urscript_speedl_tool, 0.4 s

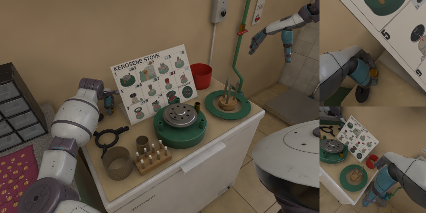R 441 397 753, 1 100 -1, -75 1 66, 119, tips 21 -14 152, 30 130 154, 6 130 155. L -306 684 773, 0 100 0, 15 0 -99, 36, tips 22 -30 153, 33 -85 155, 9 -87 154. Camera 720, -4 66 75, 100 5 0

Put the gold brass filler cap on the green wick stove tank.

speedl(in_tool([0.000, 0.000, 0.000, 0.00, 0.00, 0.00]), a=5) # right
rq_move(0) # right
set_thumb([0.000, 0.000, 0.000]) # right
set_index([0.000, 0.000, 0.000]) # right
set_middle([0.000, 0.000, 0.000]) # right
speedl(in_tool([0.000, 0.000, 0.006, 0.00, 0.00, 0.00]), a=5) # left
rq_move(197) # left
set_thumb([0.000, -0.009, 0.000]) # left
set_index([0.000, 0.007, -0.001]) # left
set_middle([0.000, 0.008, 0.000]) # left
